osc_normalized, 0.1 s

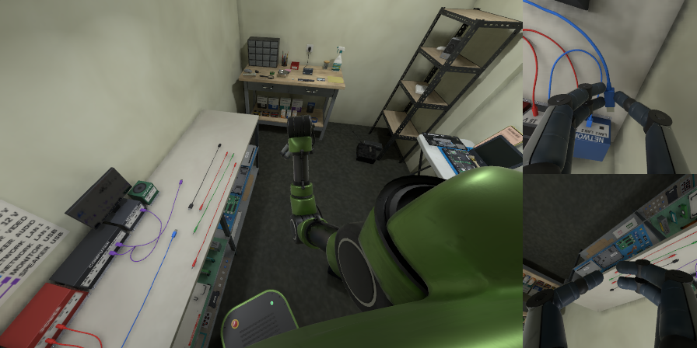R 584 -383 1201, 27 12 -96, -39 92 0, 16, tips 0 -17 130, 12 16 131, -12 16 131. L 63 703 970, 5 5 -100, -90 43 -2, 10, tips 0 14 145, 12 -14 147, -12 -13 146. Base. Head -24 50. Camera 103 -31 1756, 59 -26 -77, -41 -91 0

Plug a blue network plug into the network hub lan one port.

[0.001, 0.002, 0.000, 0.000, 0.000, 0.000, 0.75, 0.000, 0.000, 0.000, 0.000, 0.000, 0.000, 0.000, 0.000, 0.000, 0.056, 0.126, -0.053, 0.001, -0.006, -0.108, 1.00, 0.000, -0.007, -0.002, 0.000, 0.007, 0.000, 0.000, 0.006, -0.003, 0.000, 0.000, 0.000, 0.000, 0.000]
